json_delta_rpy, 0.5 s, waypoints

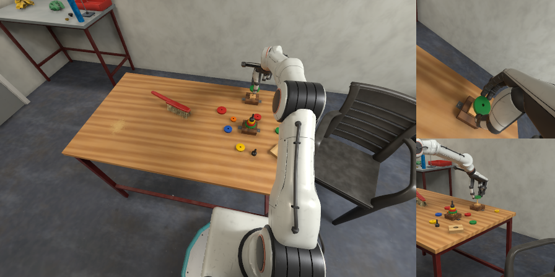R 905 70 107, 0 0 -100, 100 0 0, 51, tips 21 29 176, 34 100 178, 9 101 178, -14 60 80, -31 60 73. Base. Head 12 54. Camera 14 171 772, 57 12 -81, 20 -98 0

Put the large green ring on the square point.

{"arm": {"position": {"x": 0.3, "y": -0.3, "z": -12.7}, "grip": 0.26, "thumb": {"thumb_x": 0.8, "thumb_y": 11.3, "thumb_z": -1.4}, "index": {"index_x": -0.8, "index_y": -6.0, "index_z": -1.0}, "middle": {"middle_x": -0.1, "middle_y": -3.4, "middle_z": -0.6}, "ring": {"ring_x": -0.2, "ring_y": 0.3, "ring_z": -0.4}, "little": {"little_x": 0.5, "little_y": 0.0, "little_z": 0.0}}, "base": {"forward": 0.0, "left": -0.1, "turn_left": 0.0}}
